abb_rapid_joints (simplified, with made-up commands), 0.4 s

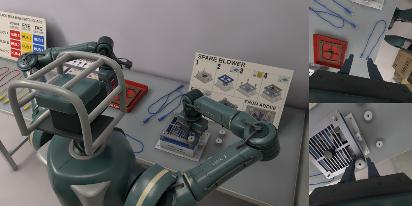R joints 109 30 -108 108 -76 77 75, 416 -90 109, 0 1 -100, -3 -100 -1, 35. L joints 128 63 -107 115 -68 98 -27, 379 279 223, 1 0 -100, -98 -22 -1, 42. Torso joints 367. Base. Camera -224 -486 968, 56 50 -66, 62 -78 -7
T_ROB_R: MoveAbsJ [109.1,30.3,-108.0,107.9,-76.2,77.0,75.2], v10, fine, tool0;
T_ROB_R: g_MoveTo 35.3;
T_ROB_L: MoveAbsJ [127.7,63.5,-107.4,115.4,-68.3,97.8,-26.6], v10, fine, tool0;
T_ROB_L: g_MoveTo 41.9;
Set_torso [366.6];
Set_base [0.0,0.0,0.0];

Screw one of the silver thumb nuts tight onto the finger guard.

T_ROB_R: MoveAbsJ [106.6,31.0,-104.8,107.9,-77.8,79.6,27.8], v40, fine, tool0;
T_ROB_L: MoveAbsJ [127.7,63.5,-107.3,115.4,-68.2,97.9,-26.6], v10, fine, tool0;
Set_torso [365.4];
Set_base [-0.1,-0.1,0.0];
